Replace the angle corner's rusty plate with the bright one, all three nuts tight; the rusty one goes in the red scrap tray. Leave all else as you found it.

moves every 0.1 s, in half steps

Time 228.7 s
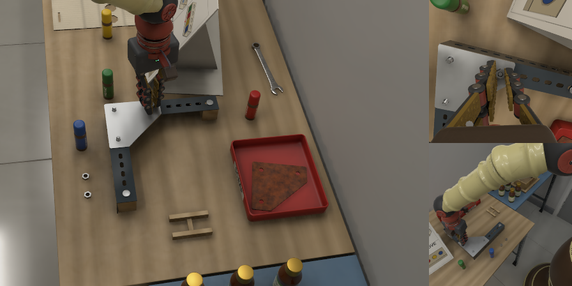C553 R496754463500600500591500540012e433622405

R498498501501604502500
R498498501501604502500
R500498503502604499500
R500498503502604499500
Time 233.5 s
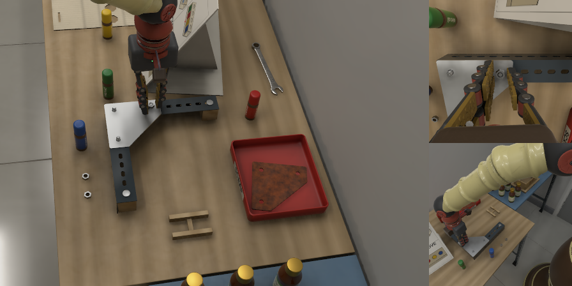C553 R496754463500600500594500535020e433622405

R497496500500396500500
R496496498500394500500
R497496500502394499500
R499496498502402499480
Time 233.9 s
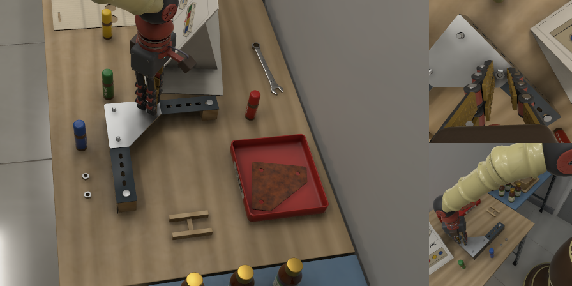C553 R496754463499600500540500592020e433622405

R498496497499434498500
R498496497499470498500
R497496500502490499500
hold
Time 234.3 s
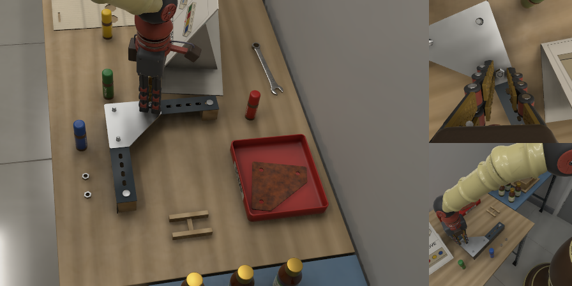C553 R496754463500600500509500600018e433622405

R499496498500500500500
hold
hold
hold
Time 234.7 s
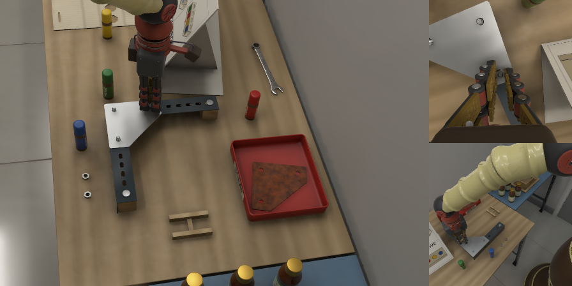C553 R496754463500600500509500600012e433622405

R497496500500546500500
R497496500500590500500
R497496500500604500500
R499496498500606500500
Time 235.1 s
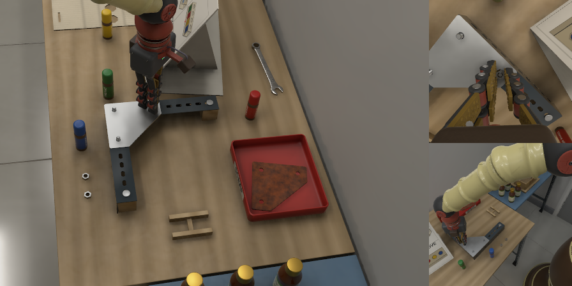C553 R496754463500600500559500581011e433622405

R499496498500606500500
R499496498502606499500
R497496500502606499500
R497496500501606502500
